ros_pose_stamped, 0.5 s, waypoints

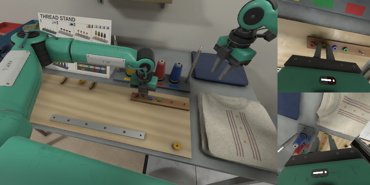R 574 -165 205, 0 1 -100, -85 -52 0, 32. L 520 112 37, 0 0 -100, 4 -100 0, 17. Base. Head 15 50. Camera 130 37 537, 62 15 -77, 25 -97 1
right_pose: {position: {x: 0.5739, y: -0.1653, z: 0.2053}, orientation: {x: -0.872, y: 0.489, z: 0.004, w: 0.002}}
right_gripper: {position: 0.0323}
left_pose: {position: {x: 0.5205, y: 0.1117, z: 0.0366}, orientation: {x: 1.000, y: 0.022, z: 0.001, w: 0.000}}
left_gripper: {position: 0.0166}
base: {forward: 0.0000, left: 0.0000, turn_left: 0.000}
head: {pan: 0.257, tilt: 0.868}

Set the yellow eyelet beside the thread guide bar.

left_pose: {position: {x: 0.5173, y: 0.1128, z: 0.0622}, orientation: {x: 1.000, y: 0.022, z: 0.002, w: 0.000}}
left_gripper: {position: 0.0002}
base: {forward: -0.0001, left: 0.0000, turn_left: 0.000}
head: {pan: 0.255, tilt: 0.866}
